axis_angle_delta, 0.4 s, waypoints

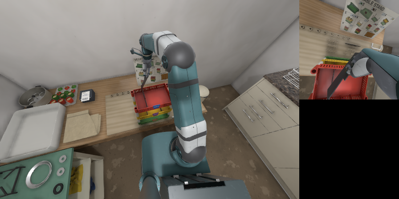R 548 167 388, -68 19 -71, 63 -33 -70, 0, tips 20 56 114, 20 42 64, 5 43 112. Base. Head -4 58. Camera 9 169 935, 53 -3 -84, -6 -100 0

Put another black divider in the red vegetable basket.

position: -5.2 -2.4 0.6; rotation: 0.19 -0.14 0.97 17.4; thumb: -0.9 0.1 -0.1; index: 0.0 -0.1 0.1; middle: 0.0 -0.1 0.0
base: 0.0 0.0 0.0
